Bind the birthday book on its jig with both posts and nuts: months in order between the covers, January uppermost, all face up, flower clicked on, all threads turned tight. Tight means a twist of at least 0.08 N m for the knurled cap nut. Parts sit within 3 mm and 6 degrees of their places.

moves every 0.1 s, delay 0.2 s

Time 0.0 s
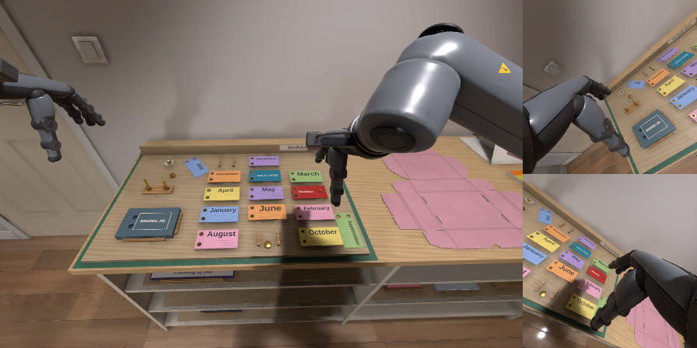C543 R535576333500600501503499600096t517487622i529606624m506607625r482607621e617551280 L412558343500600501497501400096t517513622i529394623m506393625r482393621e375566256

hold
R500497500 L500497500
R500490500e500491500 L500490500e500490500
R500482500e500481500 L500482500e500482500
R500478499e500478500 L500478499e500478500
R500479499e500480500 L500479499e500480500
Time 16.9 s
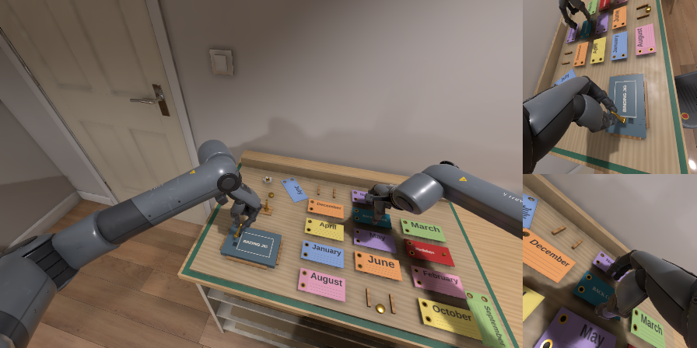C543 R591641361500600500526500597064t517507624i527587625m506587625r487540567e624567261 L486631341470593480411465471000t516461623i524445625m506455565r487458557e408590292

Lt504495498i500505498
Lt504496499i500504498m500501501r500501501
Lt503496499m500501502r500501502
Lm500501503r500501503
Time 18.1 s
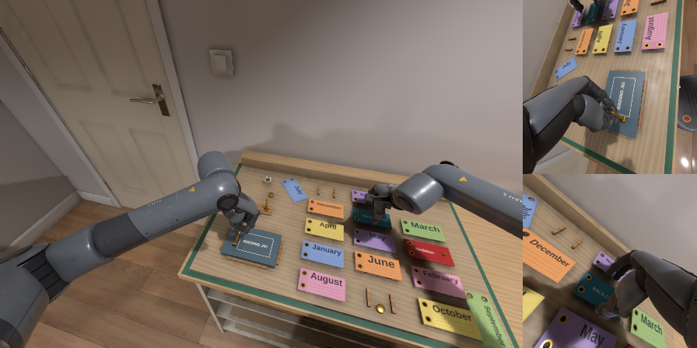C543 R591641362500600500526500597064t517507624i527587625m506587625r487540567e624567261 L485634339470593479420463453000t517462624i524444624m506456567r487458560e406592289

hold
hold
L500500500500500500500
hold
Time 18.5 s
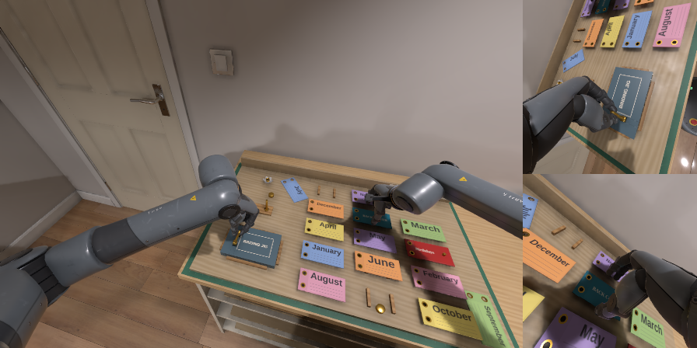C543 R591641361500600500526500597064t517507624i527587625m506587625r487540567e624567261 L484634339469593480427463443000t517462624i524444624m506456567r487458560e406593288

hold
hold
L500500500499502500500
L500500500498504501500
L501500501497504501500
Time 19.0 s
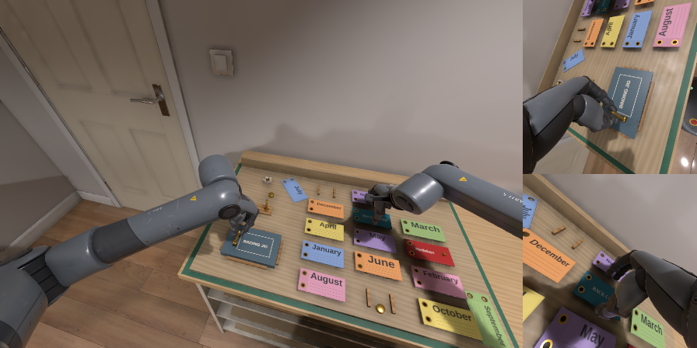C543 R591641361500600500526500597064t517507624i527587625m506587625r487540567e624567261 L484634339469593480426463443000t517462624i524444624m506456568r487458560e406593288

L501501500497505501500
L500500500498505501500
L500500500498504501500
L500501500
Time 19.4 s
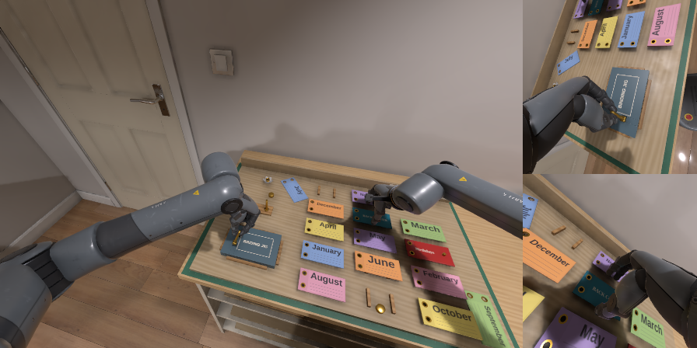C543 R591641361500600500526500597064t517507624i527587625m506587625r487540567e624567261 L484635339466592478423460450000t517462624i524444624m506456568r487458560e407592290

L500502500
L500502500
L501502500
L501502501
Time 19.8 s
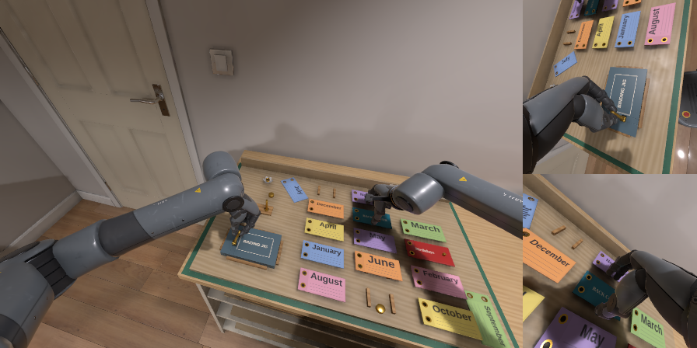C543 R591641361500600500526500597064t517507624i527587625m506587625r487540567e624567261 L484635339465591478422459453000t517462624i524444624m506456568r487458560e408592290

L502502501
L502501501
L502500501500500499500t501495498i500504499
L501500501501500498500
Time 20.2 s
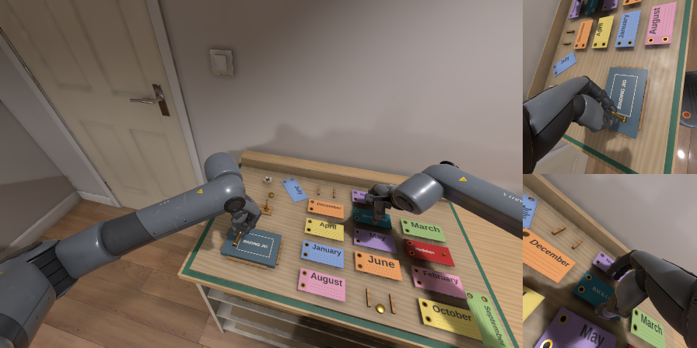C543 R591641361500600500526500597064t517507624i527587625m506587625r487540567e624567261 L485636340465591478422459453000t517462624i524444624m506456568r487458560e408592291

L500500500502500496500
L498499499504500495500
L496499498504500493500
L496499497504501492500e485500486
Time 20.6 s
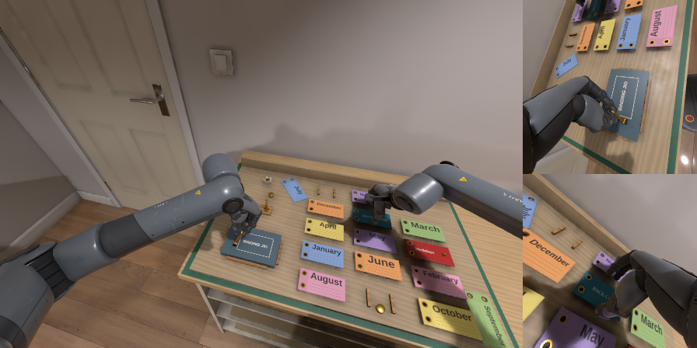C543 R591641361500600500526500597064t517507624i527587625m506587625r487540567e624567261 L486636340469593480421463452000t517461623i524444625m506456568r487458560e408593290

L496499497505500492500
L496499497505500492500
L496500497504500492500
L495500498504500492500
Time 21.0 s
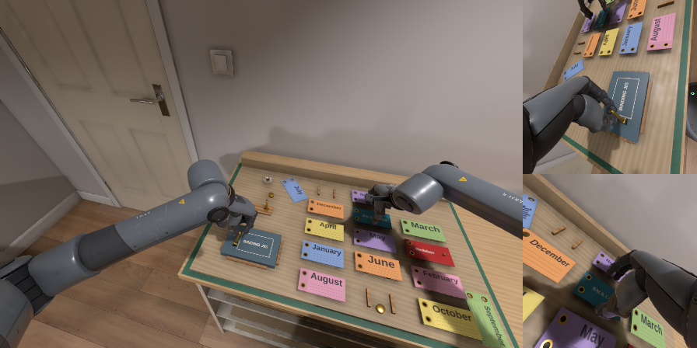C543 R591641361500600500526500597064t517507624i527587625m506587625r487540567e624567261 L484636339480597487417476450000t517461623i524444625m506456568r487458560e402593284

L496500498504500492500
L496499498504500493500
L496500497504500493500
L496501497504500493500
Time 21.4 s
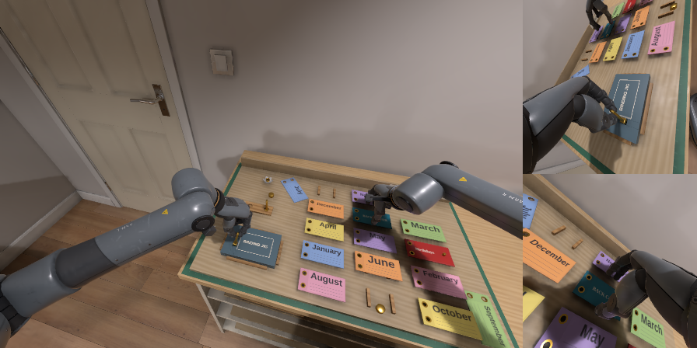C543 R591641361500600500526500597064t517507624i527587625m506587625r487540567e624567261 L483636339491599493415489449000t517461623i524444625m506456568r487458560e396594276

L496501498504500494500
L496501498504500494500
L496502498503500496500
L498502499501500498500
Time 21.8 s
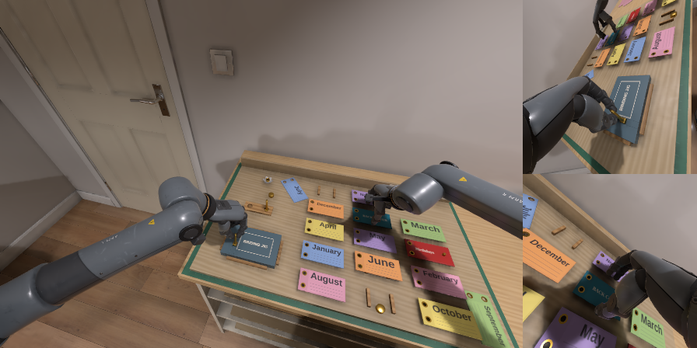C543 R591641361500600500526500597064t517507624i527587625m506587625r487540567e624567261 L482636338500600498414499449000t517461623i524444625m506456568r487458560e393595269

L499501499
L499501499499500501500
L500501500
hold
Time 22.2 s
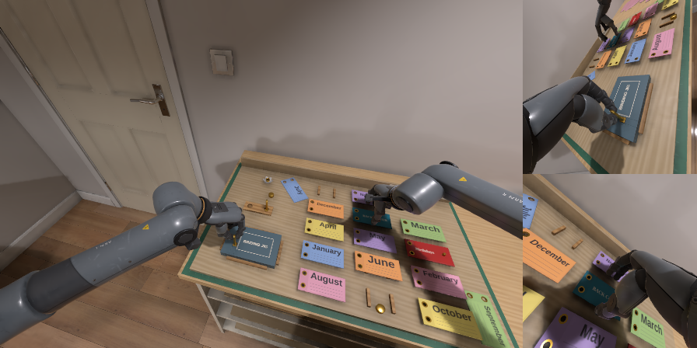C543 R591641361500600500526500597064t517507624i527587625m506587625r487540567e624567261 L481637337504600501414504449000t517461623i524444625m506456568r487458560e391595266

hold
hold
Lt500498500i500503499
Lt500499500i500501500
Lt500501500i500499500
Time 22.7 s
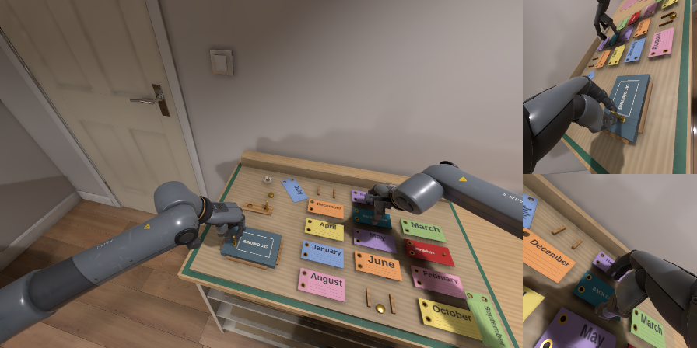C543 R591641361500600500526500597064t517507624i527587625m506587625r487540567e624567261 L481637337503600500414503449000t517461623i524444625m506456568r487458560e391595267

Lt500501500i500498500
Lt500502500i500497500
Lt500503500i500497500
Lt500506500i500495500m500500503r500501503
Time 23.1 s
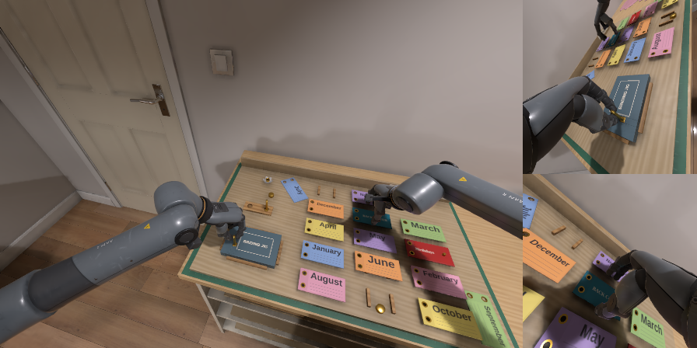C543 R591641361500600500526500597064t517507624i527587625m506587625r487540567e624567261 L481637337503600500414503449000t516463623i524442625m506456568r487458560e391595267

Lt500506500m500500505r500501505
Lm500500505r500501505
Lm500500504r500501504
Lt500502500
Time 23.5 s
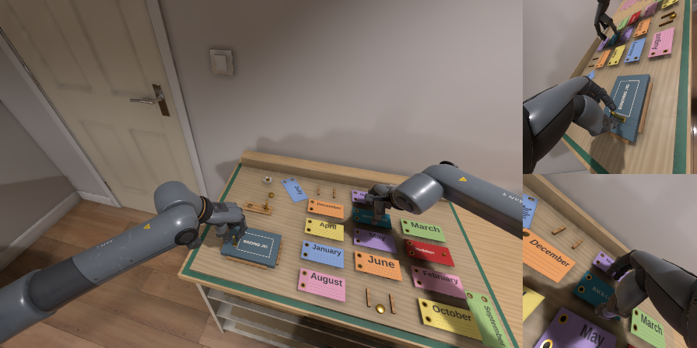C543 R591641361500600500526500597064t517507624i527587625m506587625r487540567e624567261 L481637337503600500414503449004t516467623i525438625m506456570r487459562e391595267

Lm500500502r500500502
L500496500
L500490500
L500483500
L501478502
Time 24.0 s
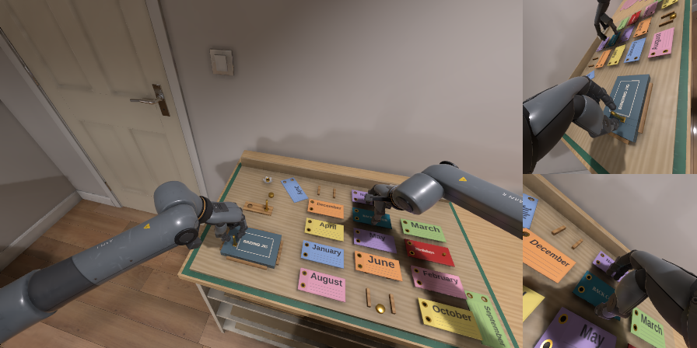C543 R591641361500600500526500597064t517507624i527587625m506587625r487540567e624567261 L481637337503600500414503449007t516470623i525437625m506456575r487460566e391595267

L507481510500502500500
L516491521500505500500
L524498532500509501500
L530501540500513501500
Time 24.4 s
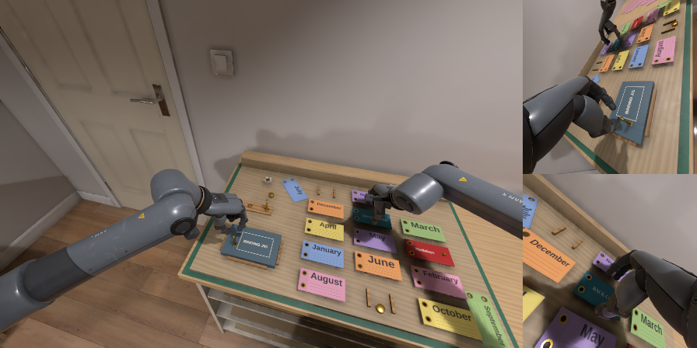C543 R591641362500600500526500597064t517507624i527587625m506587625r487540567e624567261 L482629339503600500414503450008t516471623i525437625m506456575r487459567e391593271

L533501543501516501500
L533501544501516501500
L530501540501514501500
L526502534501511501500
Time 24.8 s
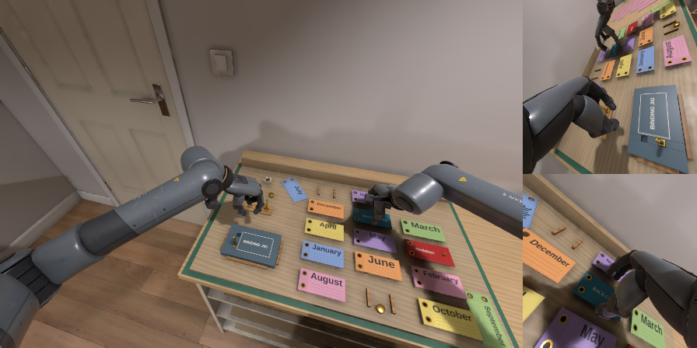C543 R591641361500600500526500597064t517507624i527587625m506587625r487540567e624567261 L494629355502600500406501466008t516471623i525437625m506456575r487459567e405592288

L518506524501507501500
L509510512
L502510504
L499505501
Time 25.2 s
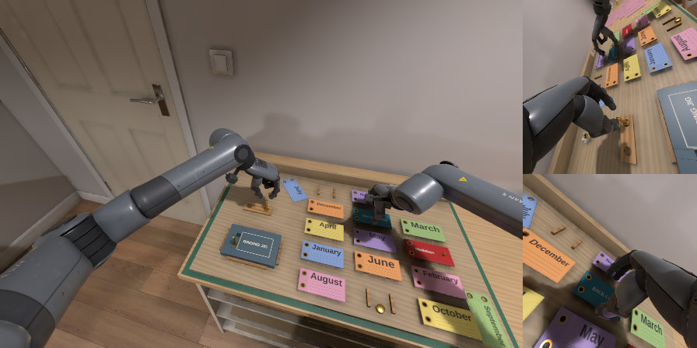C543 R591641361500600500526500596064t517507624i527587625m506587625r487540567e624567261 L504629369500600500402500482008t516471623i525437625m506456575r487459567e422587302

hold
hold
hold
L500507500
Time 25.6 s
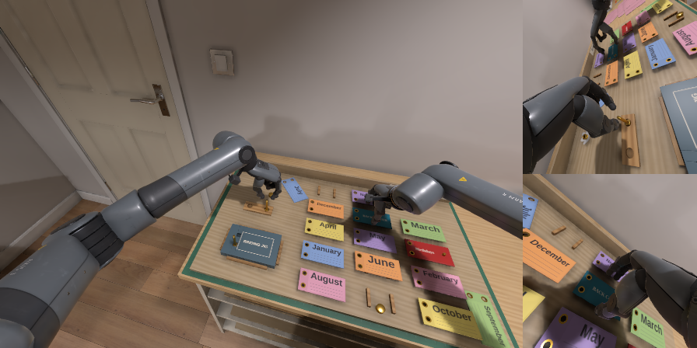C543 R591641362500600500526500597064t517507624i527587625m506587625r487540567e624567261 L506633371500600500401500483008t516471623i525437625m506456575r487459567e424588302

L500514499
L500516499
L500514500
L500508500
